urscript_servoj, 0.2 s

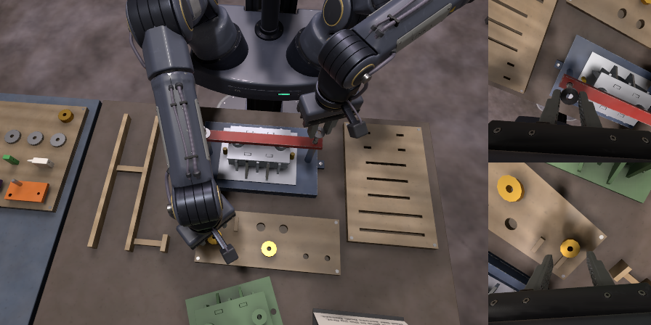R joints -18 59 -9 57 -12 69 -27, 615 -88 58, 0 0 -100, 71 -71 0, 50. L joints 26 28 63 106 -42 78 72, 395 131 168, 0 0 -100, 35 -94 0, 27. Torso joints 484. Base. Camera 765 11 801, -40 -5 -91, -10 100 -2
servoj([-0.3166, 1.0220, -0.1647, 1.0025, -0.2124, 1.2094, -0.4788]) # right
rq_move(138) # right
servoj([0.4553, 0.4815, 1.0928, 1.8505, -0.7255, 1.3689, 1.2522]) # left
rq_move(193) # left
set_torso([0.484])
set_base([0.000, 0.000, 0.0000])

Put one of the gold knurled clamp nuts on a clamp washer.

servoj([-0.3146, 1.0326, -0.1642, 0.9901, -0.2126, 1.2060, -0.4788]) # right
servoj([0.4557, 0.4815, 1.0932, 1.8499, -0.7257, 1.3687, 1.2506]) # left
rq_move(255) # left
set_base([0.000, 0.000, 0.0003])
